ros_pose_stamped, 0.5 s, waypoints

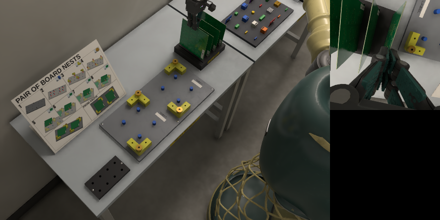R 635 -424 203, 3 7 -100, 35 93 7, 1. Base. Camera 323 640 1317, 20 -46 -86, -92 -39 0
pose: {position: {x: 0.6347, y: -0.4238, z: 0.2033}, orientation: {x: 0.177, y: 0.983, z: 0.036, w: 0.007}}
gripper: {position: 0.0011}
base: {forward: 0.0000, left: 0.0000, turn_left: 0.000}

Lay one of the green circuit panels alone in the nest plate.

pose: {position: {x: 0.6569, y: -0.3411, z: 0.2389}, orientation: {x: 0.043, y: 0.993, z: 0.102, w: -0.047}}
gripper: {position: 0.0002}
base: {forward: 0.0000, left: 0.0000, turn_left: 0.001}
